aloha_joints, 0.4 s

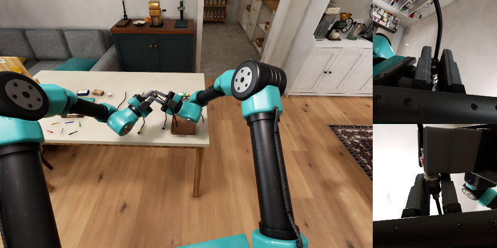R joints -3 53 89 110 89 -21, 667 15 270, 23 83 51, -49 55 -68, 18. L joints 0 47 98 122 69 -43, 704 32 248, 62 -74 26, 24 50 83, 14. Camera 50 -14 703, 69 -12 -71, -17 -99 0
[0.008, 0.816, 1.712, 2.136, 1.203, -0.757, 0.15, -0.048, 0.920, 1.556, 1.916, 1.555, -0.364, 0.20]

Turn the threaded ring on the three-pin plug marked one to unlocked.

[0.009, 0.815, 1.711, 2.133, 1.201, -0.756, 0.00, -0.133, 0.831, 1.325, 1.205, 1.321, -0.072, 0.16]
